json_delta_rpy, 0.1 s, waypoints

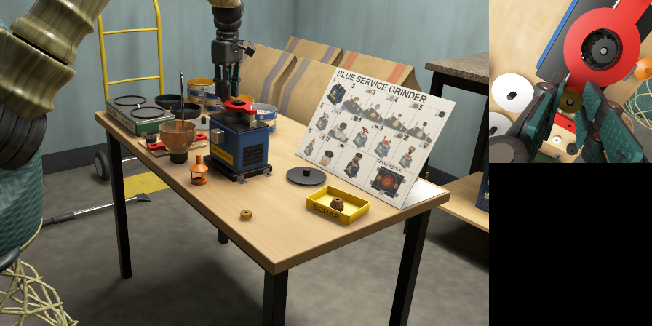R 751 -34 220, 0 1 -100, -99 -12 0, 23. Base. Camera -152 -1059 611, 63 66 -41, 73 -68 2

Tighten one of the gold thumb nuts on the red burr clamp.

{"arm": {"position": {"x": 0.5, "y": 0.4, "z": -1.7}, "rotation": {"roll": -0.5, "pitch": 0.2, "yaw": -10.0}, "grip": 0.10}, "base": {"forward": -0.1, "left": 0.1, "turn_left": 0.0}}
